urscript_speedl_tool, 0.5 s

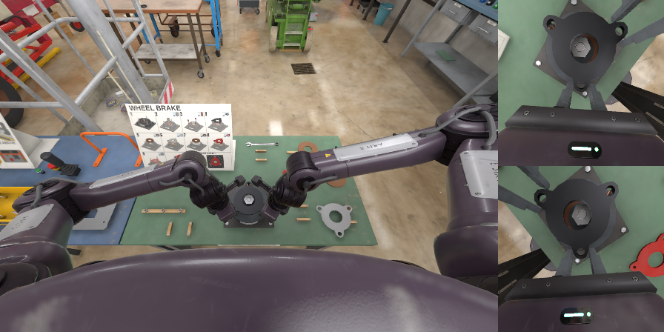R 61 610 206, -21 97 12, 50 0 86, 31. L -65 610 206, 21 97 12, 49 0 -87, 31. Base. Head 0 57. Camera 708, 0 84 54, 100 0 0

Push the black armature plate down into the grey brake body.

speedl(in_tool([0.004, 0.017, 0.015, 0.00, 0.00, 0.00]), a=5) # right
rq_move(255) # right
speedl(in_tool([0.006, -0.013, 0.015, 0.00, 0.00, 0.00]), a=5) # left
rq_move(255) # left
set_base([0.000, 0.000, 0.000])
set_head([0.00, 0.00])
